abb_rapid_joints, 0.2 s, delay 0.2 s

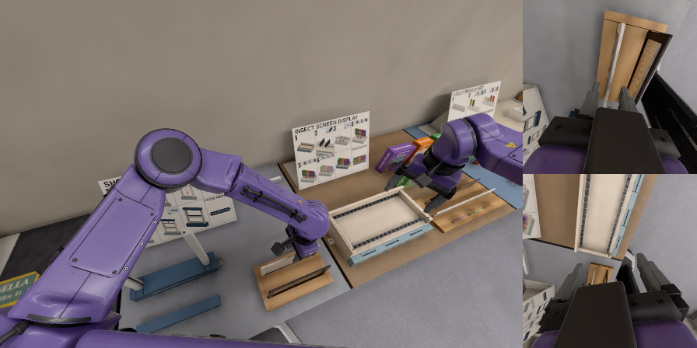R joints 148 69 32 106 75 101 -145, 465 -390 322, 0 0 -100, -64 -77 0, 94. L joints 108 -10 55 94 -50 -67 43, 355 -87 144, -3 7 -100, -91 -41 0, 36. Torso joints 839. Base. Camera 128 5 772, 66 4 -75, 6 -100 0
T_ROB_R: MoveAbsJ [147.8,69.3,32.0,106.2,75.2,100.5,-144.8], vmax, fine, tool0;
T_ROB_R: g_MoveTo 94.0;
T_ROB_L: MoveAbsJ [108.2,-10.3,55.4,93.8,-49.6,-66.9,42.6], vmax, fine, tool0;
T_ROB_L: g_MoveTo 36.4;
Set_torso [839.0];
Set_base [0.0,0.0,0.0];

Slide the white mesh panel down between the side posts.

T_ROB_R: MoveAbsJ [147.7,69.3,32.0,106.2,75.2,100.5,-144.7], vmax, fine, tool0;
T_ROB_L: MoveAbsJ [103.5,-12.3,52.5,90.9,-53.5,-64.1,42.5], vmax, fine, tool0;
